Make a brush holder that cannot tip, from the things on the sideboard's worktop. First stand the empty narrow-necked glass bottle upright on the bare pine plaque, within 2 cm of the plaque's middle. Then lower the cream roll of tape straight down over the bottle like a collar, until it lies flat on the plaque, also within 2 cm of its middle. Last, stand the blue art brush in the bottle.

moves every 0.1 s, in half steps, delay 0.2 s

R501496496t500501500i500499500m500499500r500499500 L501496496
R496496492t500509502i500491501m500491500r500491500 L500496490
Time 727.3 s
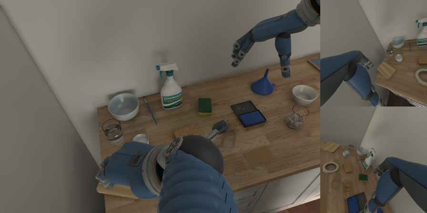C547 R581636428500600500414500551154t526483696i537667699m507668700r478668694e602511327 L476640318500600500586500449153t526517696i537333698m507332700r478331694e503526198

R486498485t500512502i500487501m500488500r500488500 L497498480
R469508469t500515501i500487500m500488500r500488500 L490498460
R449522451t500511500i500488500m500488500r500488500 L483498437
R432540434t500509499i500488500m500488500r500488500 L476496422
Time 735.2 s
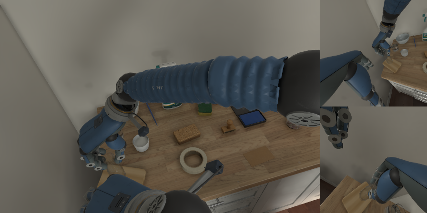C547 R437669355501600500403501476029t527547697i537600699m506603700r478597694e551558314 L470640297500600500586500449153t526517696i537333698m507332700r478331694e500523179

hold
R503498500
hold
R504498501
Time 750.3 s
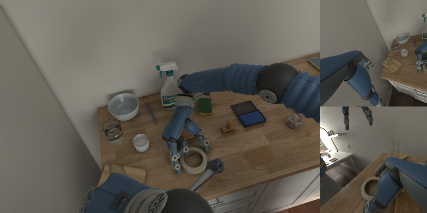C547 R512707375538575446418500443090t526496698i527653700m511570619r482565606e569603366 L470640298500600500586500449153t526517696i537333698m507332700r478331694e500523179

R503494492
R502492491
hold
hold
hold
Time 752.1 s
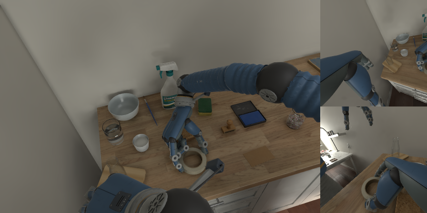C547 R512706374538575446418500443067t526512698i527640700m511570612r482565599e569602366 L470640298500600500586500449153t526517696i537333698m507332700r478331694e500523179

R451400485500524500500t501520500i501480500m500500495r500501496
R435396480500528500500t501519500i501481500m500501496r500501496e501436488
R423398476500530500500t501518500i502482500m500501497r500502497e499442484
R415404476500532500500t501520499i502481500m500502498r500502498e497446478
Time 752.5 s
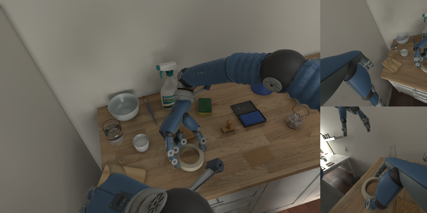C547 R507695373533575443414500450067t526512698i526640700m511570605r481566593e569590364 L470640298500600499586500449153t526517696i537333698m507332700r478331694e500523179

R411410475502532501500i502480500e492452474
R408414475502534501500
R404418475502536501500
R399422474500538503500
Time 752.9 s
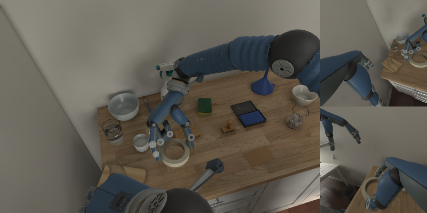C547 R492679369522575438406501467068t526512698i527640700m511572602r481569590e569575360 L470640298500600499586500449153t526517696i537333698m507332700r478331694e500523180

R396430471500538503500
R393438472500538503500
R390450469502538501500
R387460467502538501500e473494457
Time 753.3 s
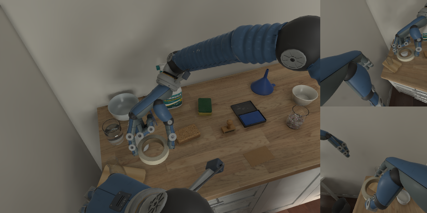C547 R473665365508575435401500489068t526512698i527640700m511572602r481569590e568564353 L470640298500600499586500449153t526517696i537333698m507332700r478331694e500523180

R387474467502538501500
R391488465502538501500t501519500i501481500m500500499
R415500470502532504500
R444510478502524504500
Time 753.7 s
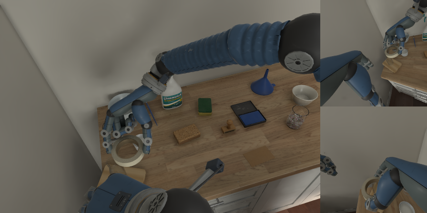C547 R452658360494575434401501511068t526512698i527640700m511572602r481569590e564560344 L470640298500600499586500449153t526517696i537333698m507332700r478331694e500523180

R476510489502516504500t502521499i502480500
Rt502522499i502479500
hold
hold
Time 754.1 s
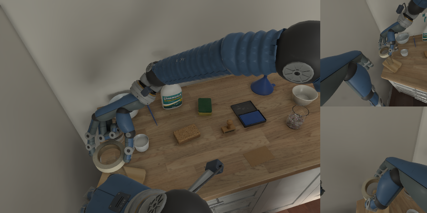C547 R439659356483575436403501526068t526512698i526640700m511572601r481569590e560559338 L470640298500600500586500449153t526517696i537333698m507332700r478331694e500523180

hold
hold
hold
R501498498
R503498500
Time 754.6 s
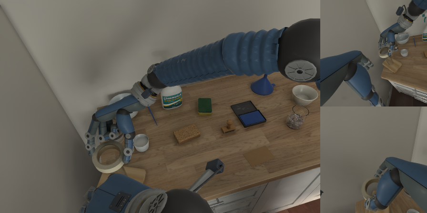C547 R439660356482575437404500528068t526512698i527640700m511572601r481569590e561559338 L470640298500600500586500449153t526517696i537333698m507332700r478331694e500523180

hold
hold
hold
R505510496
R506526495
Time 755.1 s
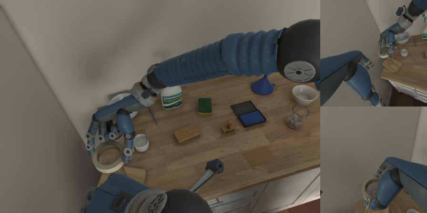C547 R439660357482575437404500528068t526512698i527640700m511572601r481569590e560559338 L470640298500600500586500449153t526517696i537333698m507332700r478331694e500523180

R508558493
R504580495
R502596497e481586528
R502602497
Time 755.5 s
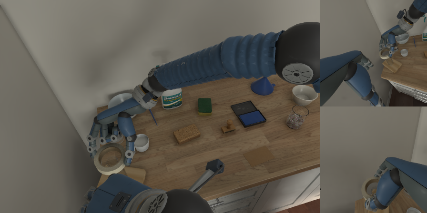C547 R440665356482576437404500528068t526512698i527640700m511572601r481569590e560561339 L470640298500600500586500449153t526517696i537333698m507332700r478331694e500523180

R506602499
R506600499
R506598499
R502590497
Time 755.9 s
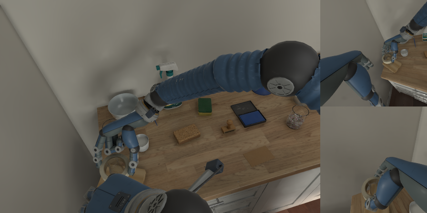C547 R439683356482575437404500527068t526512698i527640700m511572601r481569590e557573343 L470640298500600500586500449153t526517696i537333698m507332700r478331694e500523180

R504572498
R502546497
R504520498
hold
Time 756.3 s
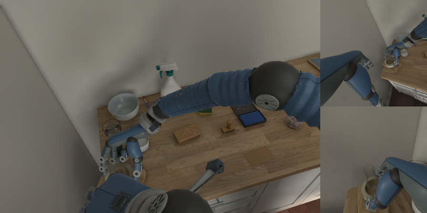C547 R440700356482575436404500527068t526512698i527640700m511572601r481569590e555586345 L470640298500600500586500449153t526517696i537333698m507332700r478331694e500523180

R504498498
hold
hold
Rt501516499i501484500
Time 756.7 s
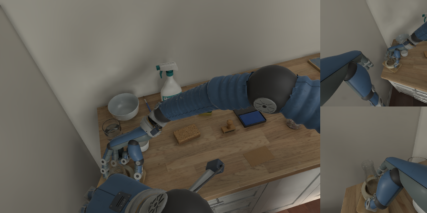C547 R440703356482575437404500528068t527512698i527640700m511572601r481569590e555588346 L470640298500600500586500449153t526517696i537333698m507332700r478331694e500523180

Rt500505500i500495500
Rt500499500i500501500
Rt500498500i500502500
Rt499497500i500503500
Rt499496500i500504500
Rt499489500i500510500m500498508r500497507
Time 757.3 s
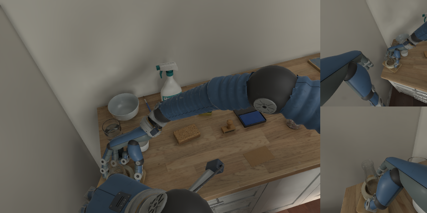C547 R440703356482575437404500528072t527510698i526642700m511572601r481569590e555588345 L470640298500600500586500449153t526517696i537333698m507332700r478331694e500523180

Rt500490500i500507500m500499509r500498508
Rm500501511r500498509
Rm500500510r500499509
Rm500499508r500499507
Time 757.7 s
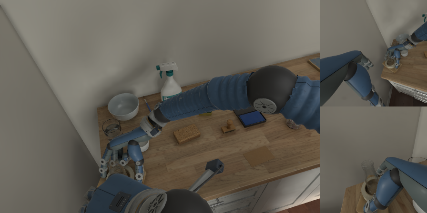C547 R440703356482575437404500528086t526499698i526651700m511570609r481566597e555588345 L470640298500600500586500449153t526517696i537333698m507332700r478331694e500523180

Rm500499505r500499505
hold
Rr500500501
hold
hold
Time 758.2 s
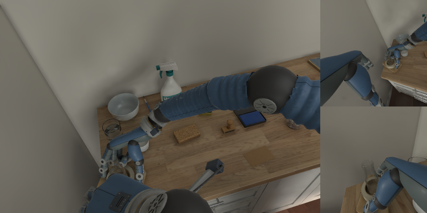C547 R440703356482575437404500528087t527498698i526651700m511570619r482565606e555588345 L470640298500600500586500449153t526517696i537333698m507332700r478331694e500523180

R503482500t500508500i500492500
R505464504t500512500i500488500
R510438517t500511500i500488500e505486504
R515422534503500500500t500511500i500488500e511476508
R530420556511500498500t500511500i500488500e513464510
R544428574521498496500t500510500i500488500e515458506
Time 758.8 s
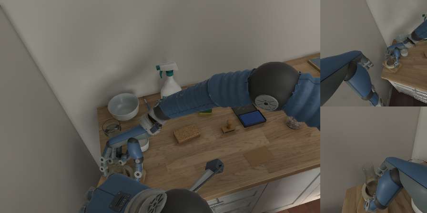C547 R440698357481575437404500528070t527509698i526639700m511570619r482565606e556584345 L470640298500600500586500449153t526517696i537333698m507332700r478331694e500523180

R561454589529496495500t500510500i501488492e515462506
R567478596535496494500t500509496i503488485e514474511
R571500602538494493500t501509491i504489481
R570510603538496493500t502509485i503490487
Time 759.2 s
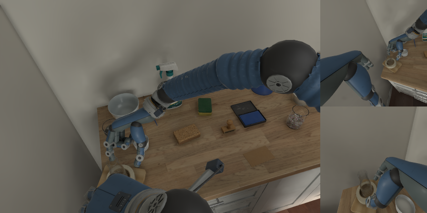C547 R446687369483582445404498528049t527522698i527622697m511570619r482565606e560572346 L470640298500600500586500449153t526517696i537333698m507332700r478331694e500523179

R567514604538496493500t501505491i502490495
R563518606538496493500
R557518606539496495500t500508492i500495500e507516518
R553522608538496493500t501512492e505526519
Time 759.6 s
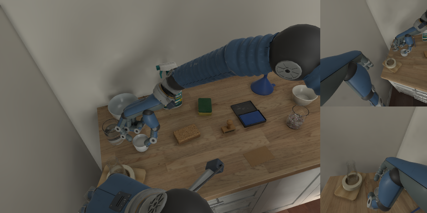C547 R459689389487592464403495525029t529534685i531607678m511570619r482565606e563566348 L470640298500600500586500449153t526517696i537333698m507332700r478331694e500523180

R549528607538498493500t501510494e502536527
R543532608535498494500t500496501
R536538605532500497500t500503499
R527540596531500499500
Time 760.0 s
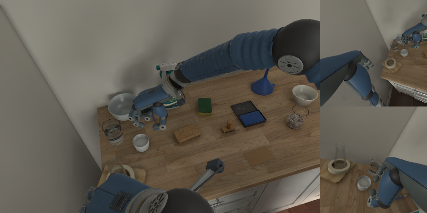C547 R468693410490598486402494521016t529544677i531603679m511570619r482565606e566566352 L470640298500600500586500449153t526517696i537333698m507332700r478331694e500523180

R521540571526500499500
R512530544521500499500
R505516516513500500500
R502504501
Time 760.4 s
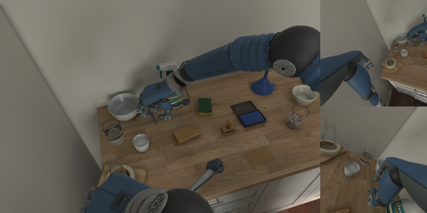C547 R474701429493600503402492519013t529547676i531602679m511570619r482565606e567573357 L470640298500600500586500449153t526517696i537333698m507332700r478331694e500523179

hold
hold
hold
R502496497
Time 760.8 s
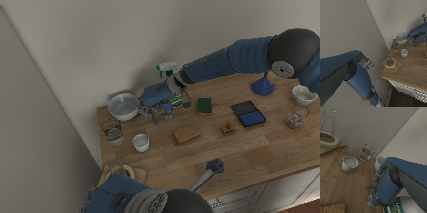C547 R474704431493599508402492518013t529547676i531602679m511570619r482565606e567574357 L470640298500600500586500449153t526517696i537333698m507332700r478331694e500523179

hold
hold
R502494494
hold
R501494496
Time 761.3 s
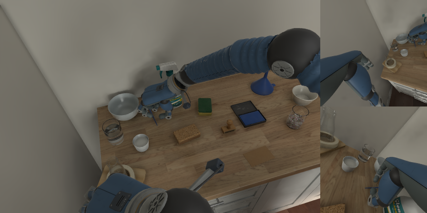C547 R474704431493599508402491518013t529547676i531602679m511570619r482565606e567574357 L470640298500600500586500449153t526517696i537333698m507332700r478331694e500523179

hold
hold
hold
R504504495
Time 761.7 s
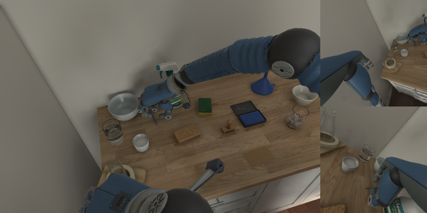C547 R474704431493599508402491518013t529547676i531602679m511570619r482565606e567574357 L470640298500600500586500449153t526517696i537333698m507332700r478331694e500523179

R504516495
R504532495
R502542497
R502538497
R502526497
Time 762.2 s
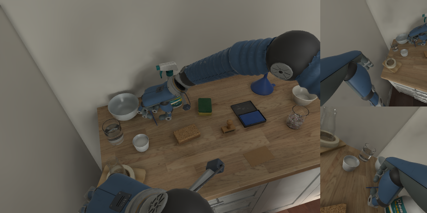C547 R474706431493599508402492518013t529547676i531602679m511570619r482565606e567576358 L470640298500600500586500449153t526517696i537333698m507332700r478331694e500523179

R502512497
hold
Rt500501500
hold
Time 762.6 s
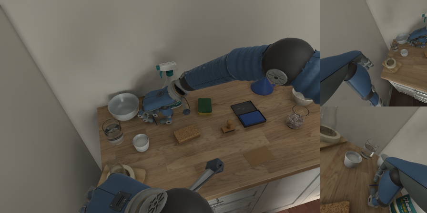C547 R474713431493599508402492518013t529547676i531602679m511570619r482565606e567580359 L470640298500600500586500449153t526517696i537333698m507332700r478331694e500523179

Rt501501501
Rt501503501i501496500
Rt501504500i501495500
Rt500504500i500495500
Ri500495500
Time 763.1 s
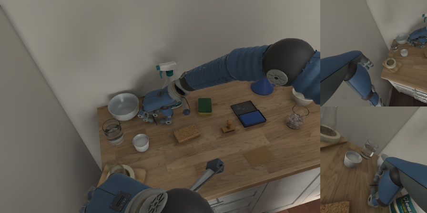C547 R474713431493599508402492518011t529549676i532601679m511570619r482565606e567581359 L470640298500600500586500449153t526517696i537333698m507332700r478331694e500523180

Rt500502500i501495500
Rt500502500i501495500
Rt500503500i500495500
Rt500503500i500495500
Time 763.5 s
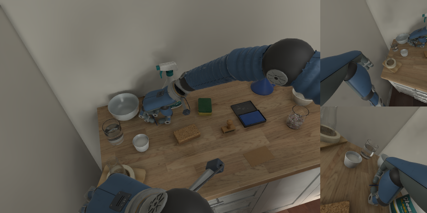C547 R474713431493599508402492518004t529553676i532595679m511570619r482565606e567581359 L470640298500600500586500449153t526517696i537333698m507332700r478331694e500523180

Rt500504500i500495500
Rt500504500i501495500m500500501
R505498496t500504500i501495500
Rt500504500i500500501
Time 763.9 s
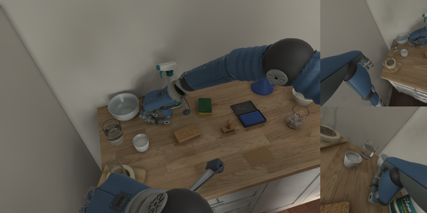C547 R473713431493599508402491519000t530556676i533589679m511570619r482565606e567581359 L470640298500600500586500449153t526517696i537333698m507332700r478331694e500523179

Rt500504500i500501500
Rt500504500i499502500
R504496495t500504500
R502488497t500501499i500498500m500500499r500500499
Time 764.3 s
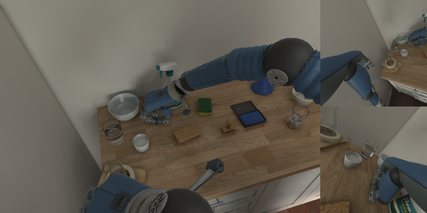C547 R474713431493599508402491519000t530561676i534586678m511570620r482565606e567581359 L470640298500600500586500449153t526517696i537333698m507332700r478331694e500523179

R502476497t501503498i501495499m500500495r500500496e497510500
R502454497t501505497i501492497m500499495r500500495
R502434497m500499495r500500495
R504432495m500500495r500500495
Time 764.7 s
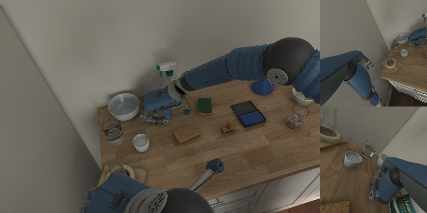C547 R474712431493599508402491518000t530563676i534586678m511570618r482565605e567580359 L470640298500600500586500449153t526517696i537333698m507332700r478331694e500523179

R504444495t500502499i500498499m500500495r500501495
R505468496m500500495r500501496
R503486500m500501497r500502498
hold
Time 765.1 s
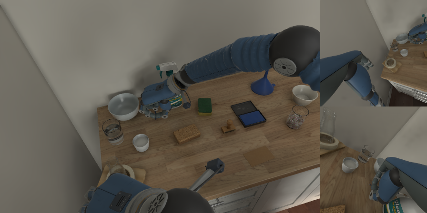C547 R474702431492599508402491518000t530564675i534584678m511569611r482565598e568572357 L470640298500600500586500449153t526517696i537333698m507332700r478331694e500523179

Rm500501501r500500501
hold
hold
hold
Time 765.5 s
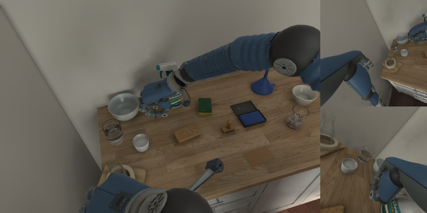C547 R474701431493599508402491518000t530564675i534584678m511570608r482567596e568572357 L470640298500600500586500449153t526517696i537333698m507332700r478331694e500523179

R504494495
hold
hold
hold
R505486484500498500500
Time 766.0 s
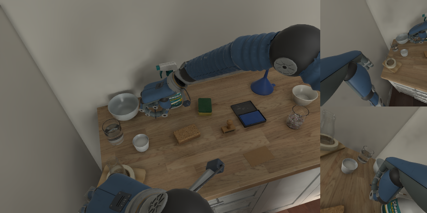C547 R474700431493599508402491518000t530564675i534584678m511571609r482566597e568571357 L470640298500600500586500449153t526517696i537333698m507332700r478331694e500523179

R507480468498494499500
R514476435497490498500
R521480406495486496500
R529488382494484495500e503456477
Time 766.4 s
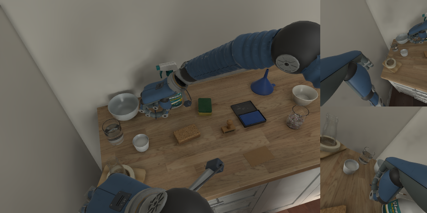C547 R474699428493599508402492516000t530564675i534584678m511571609r482566597e568569356 L470640298500600499586500449153t526517696i537333698m507332700r478331694e500523179

R538494373492482494500
R544502373491482496500
R547510375489482494500
R550524377489482494500
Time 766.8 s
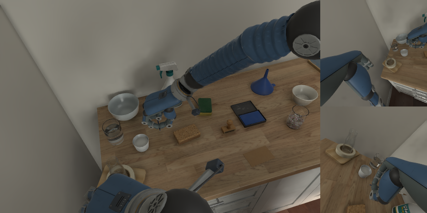C547 R479697408494600505400494507000t530564675i534584678m511571609r482566597e571558352 L470640298500600500586500449153t526517696i537333698m507332700r478331694e500523179

R553536387489482492500e493502492
R546554412490484493500
R535562441492488491500
R520558470494492495500
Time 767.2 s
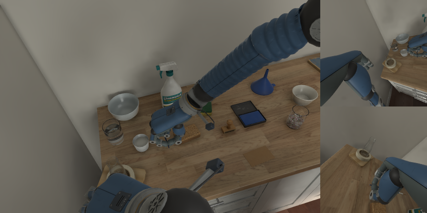C547 R488702387497600500400497497000t530564675i534584678m511571609r482566597e575550351 L470640298500600500586500449153t526517696i537333698m507332700r478331694e500523180

R508544486
R504524495
hold
hold
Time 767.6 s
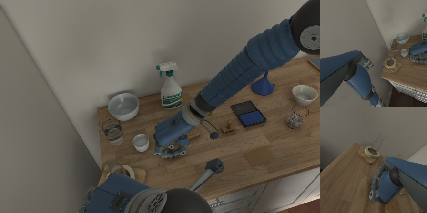C547 R491712382500600497400500492000t530564675i534584678m511571609r482566597e573556353 L470640298500600500586500449153t526517696i537333698m507332700r478331694e500523180

hold
hold
hold
hold
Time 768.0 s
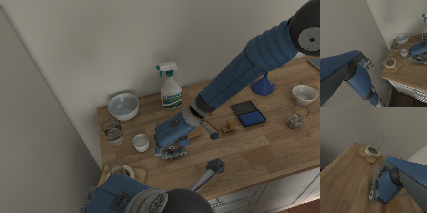C547 R491712382500600496400500492000t530564675i534584678m511571609r482566597e573557354 L470640298500600500586500449153t526517696i537333698m507332700r478331694e500523180

R501498498
R501498498
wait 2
Ri500499499r500500501
Rt500501500i500499500r500500501
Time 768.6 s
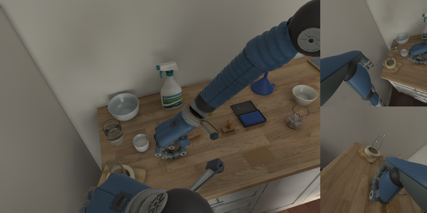C547 R491713382500600496400500492000t530564675i534584678m511571609r482566597e573557354 L470640298500600500586500449153t526517696i537333698m507332700r478331694e500523180

Rt500499500i500501500r500500499
Rt500497500i500502500r500500499
Rt500496500i499504500
Rt500494500i499508500m500500502r500500502
Rt500491500i498512500m500500503r500499506
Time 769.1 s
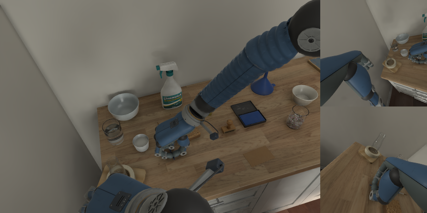C547 R491713382500600496400500492000t529562675i534585678m511571609r482566596e573557354 L470640298500600500586500449153t526517696i537333698m507332700r478331694e500523180

Rm500500503r500499507
Rm500500503r500499506
Rm499500504r500499504
Rt500499501
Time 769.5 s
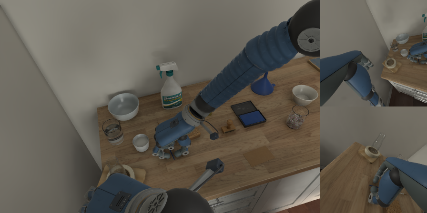C547 R491713382500600496400500492005t529553675i532597678m511571612r482565603e573557354 L470640298500600500586500449153t526517696i537333698m507332700r478331694e500523180

Rm500500504
R502494497
R502484497m500500503
R500470500
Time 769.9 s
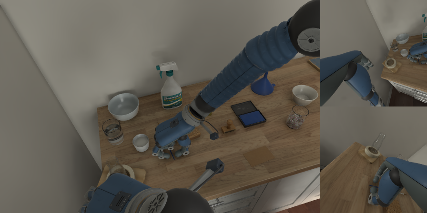C547 R491713382500600496400500492007t529552676i532598678m511570617r482564606e573557354 L470640298500600500586500449153t526517696i537333698m507332700r478331694e500523180

R494446515500498500500
R485430534498494499500m500500501
R477432563498492499500
R472444587498488499500
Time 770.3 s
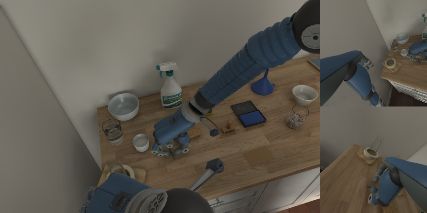C547 R490707384499600496400499492007t529552676i532598678m511570619r482564606e573554352 L470640298500600500586500449153t526517696i537333698m507332700r478331694e500523180

R470470605501488498500e471580521
R468488611503488500500e477600537
R467508606507490500500e479614544
R470518593509492502500
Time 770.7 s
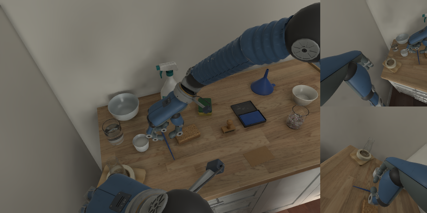C547 R485698399501600495401500484007t529552676i532598678m511570619r482564606e570558351 L470640298500600500586500449153t526517696i537333698m507332700r478331694e500523180

R477526563509494504500
R486526535508496503500
R494516511506498505500
hold
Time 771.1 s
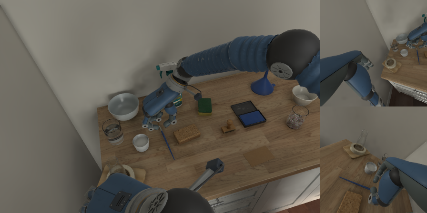C547 R480702415502600498402501479007t529552676i532598678m511570620r482564606e567574357 L470640298500600500586500449153t526517696i537333698m507332700r478331694e500523179

R501498498
hold
hold
R502506497
